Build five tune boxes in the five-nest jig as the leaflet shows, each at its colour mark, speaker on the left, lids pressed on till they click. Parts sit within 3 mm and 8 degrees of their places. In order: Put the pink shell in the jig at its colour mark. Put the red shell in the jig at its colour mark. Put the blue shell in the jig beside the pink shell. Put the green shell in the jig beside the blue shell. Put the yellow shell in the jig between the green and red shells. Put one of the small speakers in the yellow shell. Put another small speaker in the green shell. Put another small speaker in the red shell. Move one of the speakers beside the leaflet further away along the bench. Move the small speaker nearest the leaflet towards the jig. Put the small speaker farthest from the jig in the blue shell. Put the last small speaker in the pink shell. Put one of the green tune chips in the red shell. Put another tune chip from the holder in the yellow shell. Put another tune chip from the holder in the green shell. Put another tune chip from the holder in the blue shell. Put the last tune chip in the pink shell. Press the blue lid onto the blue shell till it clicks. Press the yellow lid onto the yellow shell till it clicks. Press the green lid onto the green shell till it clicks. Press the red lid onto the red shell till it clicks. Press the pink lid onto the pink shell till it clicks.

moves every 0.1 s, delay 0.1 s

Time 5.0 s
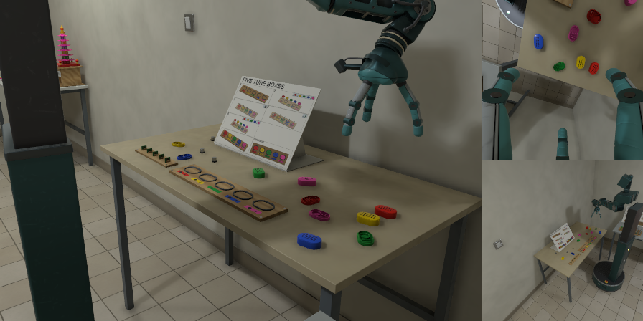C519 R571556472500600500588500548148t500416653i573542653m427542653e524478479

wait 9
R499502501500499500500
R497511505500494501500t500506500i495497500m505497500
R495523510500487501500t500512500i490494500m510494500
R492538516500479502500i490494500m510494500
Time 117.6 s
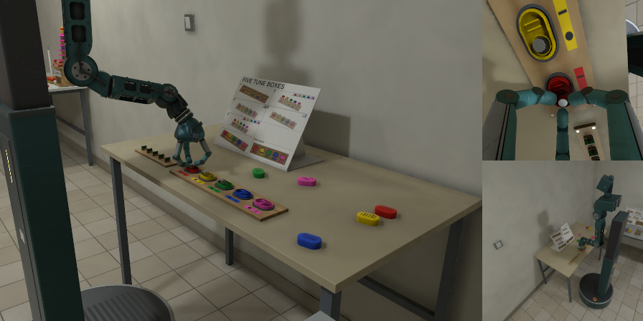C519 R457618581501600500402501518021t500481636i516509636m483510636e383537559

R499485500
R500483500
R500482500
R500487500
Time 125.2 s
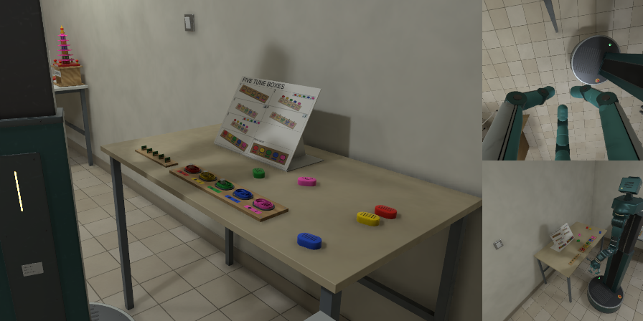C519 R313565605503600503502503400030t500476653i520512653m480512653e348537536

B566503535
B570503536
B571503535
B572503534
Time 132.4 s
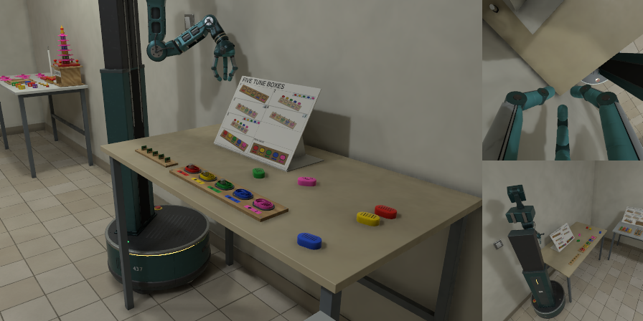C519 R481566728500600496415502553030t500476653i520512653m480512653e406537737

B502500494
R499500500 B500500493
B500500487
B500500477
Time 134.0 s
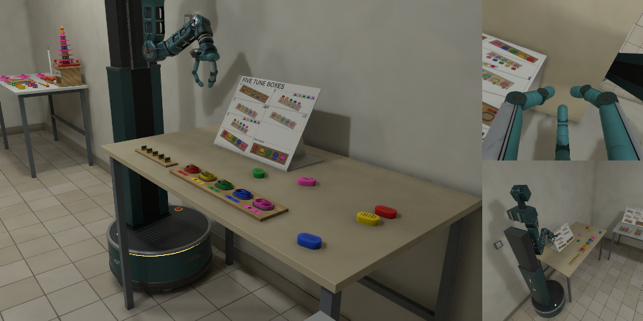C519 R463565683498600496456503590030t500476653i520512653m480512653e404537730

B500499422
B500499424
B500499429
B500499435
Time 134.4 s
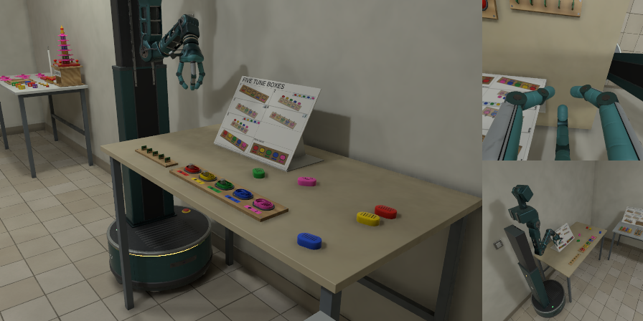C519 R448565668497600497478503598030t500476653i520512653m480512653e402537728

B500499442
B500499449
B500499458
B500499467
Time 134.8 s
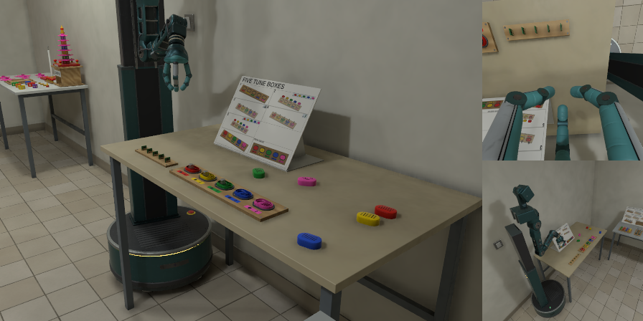C519 R435565660497600497495503600030t500476653i520512653m480512653e400537726

R501500501 B500499477
B499499487
hold
hold
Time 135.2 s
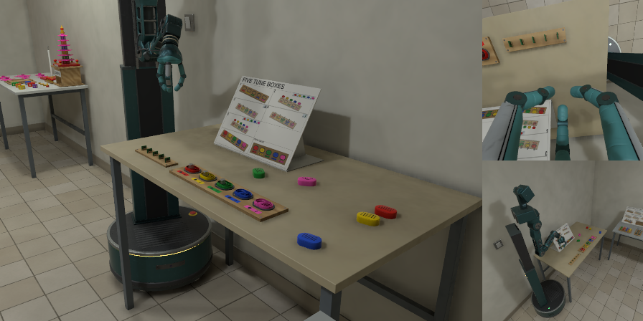C519 R431565658497600497500503600030t500476653i520512653m480512653e399537726

hold
hold
B500500500
R500503500
R500508500e500508500
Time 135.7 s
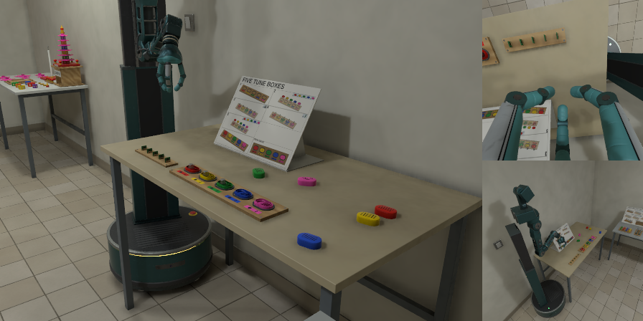C519 R431565658497600497501503600030t500476653i520512653m480512653e398537726

R500515500e501517499
R500521500e500522499
R500525500e499522502
R500527500e498521502
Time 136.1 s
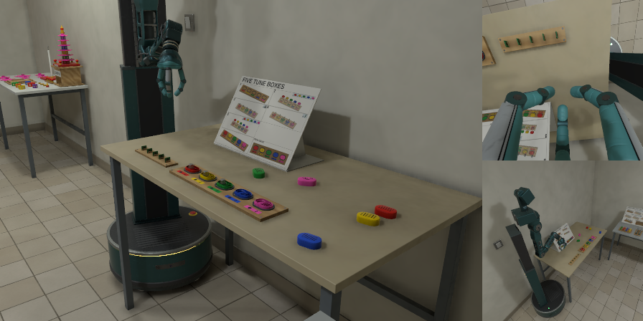C519 R431572658497600497501503600030t500476653i520512653m480512653e398543726

R500524500e499521501
R500521500e500521500
R500520500e500521500
R500520500e500521500
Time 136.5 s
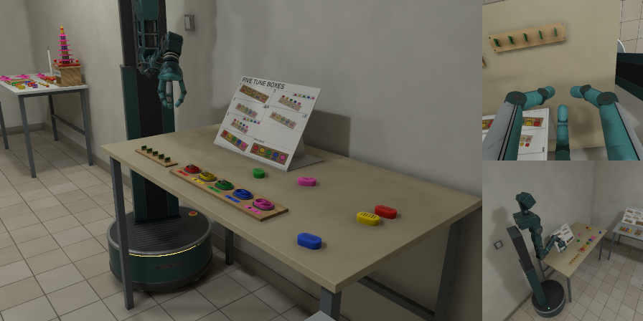C519 R431582658497600497501503600030t500476653i520512653m480512653e398552727

R500520500e500521500
R500520500e500521500
R500520500e500521500
R500520500e500521500
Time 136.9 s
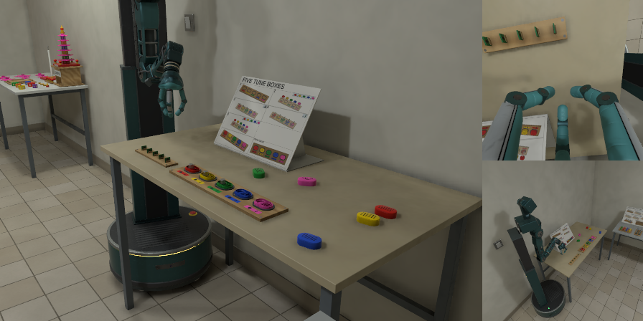C519 R431591658497600497501503600030t500476653i520512653m480512653e398561727

R500520500e500521500
R500518500e501521499
R500512500e502519497
R500505500
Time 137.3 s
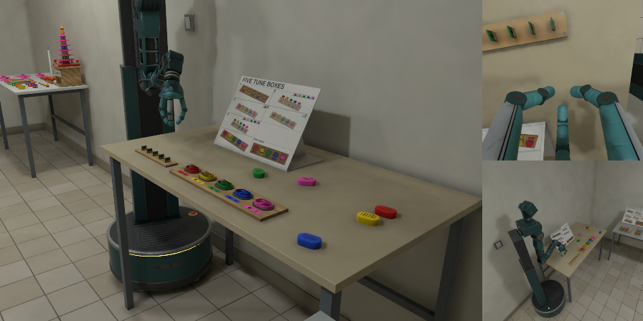C519 R431599658497600497501503600030t500476653i520512653m480512653e398570727

hold
hold
hold
hold
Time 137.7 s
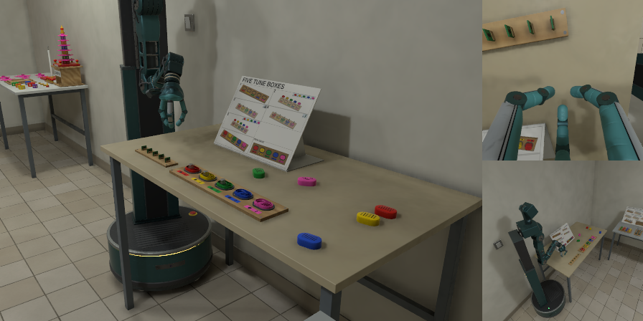C519 R431601658497600497501503600030t500476653i520512653m480512653e398572726

R509498509499497501500
R519496519499494501500
R528494530498492501500
R534494538496490501500
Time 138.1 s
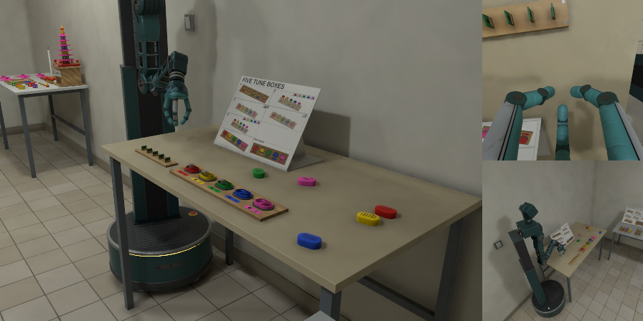C519 R436599663496600496495504600030t500476653i520512653m480512653e397572726

R536496542495489500500
R535499541494489499500
R535502540492488497500
R537504540491487496500
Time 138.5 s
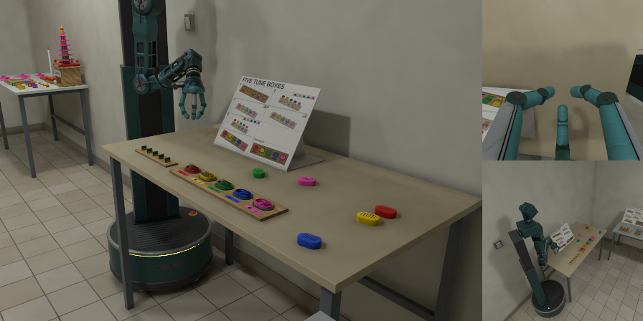C519 R451598680497599485479514597030t500476653i520512653m480512653e393572725

R541507540492485496500
R547509540492483496500
R551511537493481497500
R554513534494480498500
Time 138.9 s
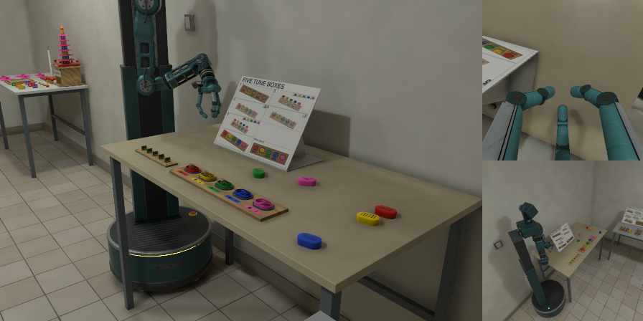C519 R470601697507596472459528587030t500476653i520512653m480512653e395572721

R556514529495479499500
R558515522496478500500
R559514508498478502500
R559512493500479503500
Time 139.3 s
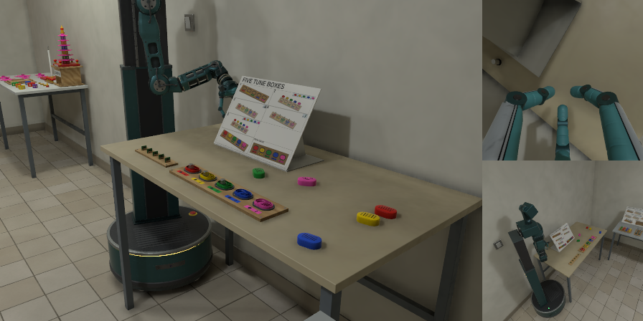C519 R494607708516594469434534567030t500476653i520512653m480512653e408572723

R553508478501484501500
R546503469502488499500
R538499467502492498500
R533496468501495498500
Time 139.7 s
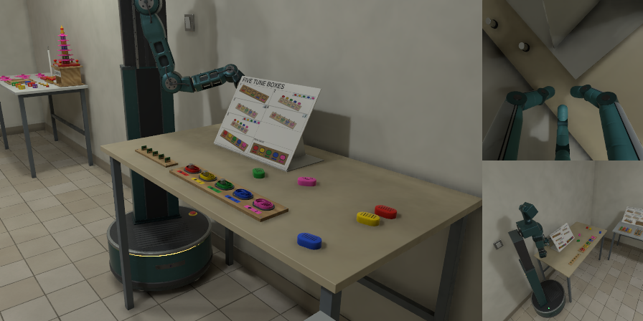C519 R515609699520594474421531552030t500476653i520512653m480512653e423570722

R529496468501497498500
R526498470501498498500
R524501471
R522503473
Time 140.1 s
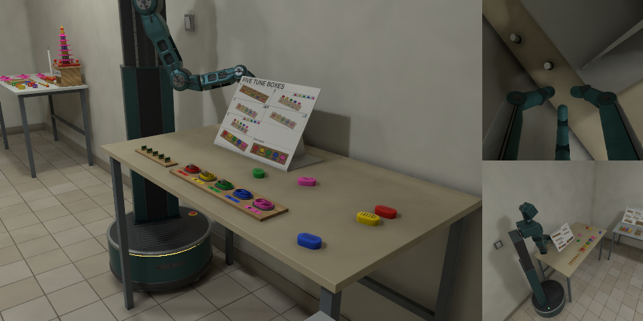C519 R527609687523594476419532549030t500476653i520512653m480512653e433566718

R517504477
R512505483
R508505488
R505504493
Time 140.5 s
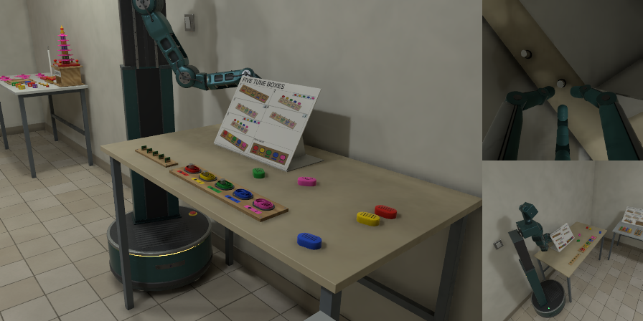C519 R534611678523594476419532549030t500476653i520512653m480512653e441562714

R502502496
hold
hold
hold
hold
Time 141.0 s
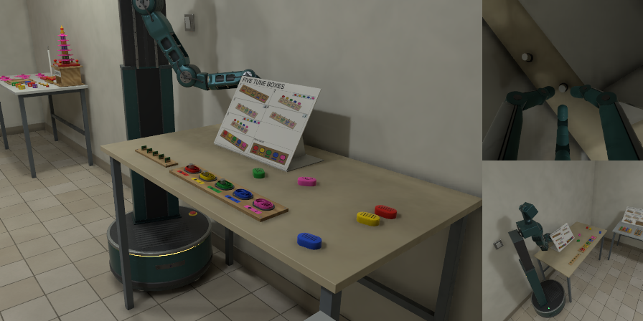C519 R535611676523594476419532549030t500476653i520512653m480512653e443561713

R502502499500501501500
R503505497
R505508496500501501500
R506511495
R506512495
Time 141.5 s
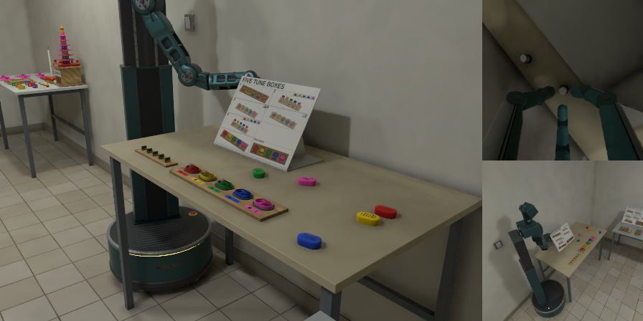C519 R536613675522595476419531550030t500476653i520512653m480512653e445560712

R505511495
R504508496
R503506498
hold
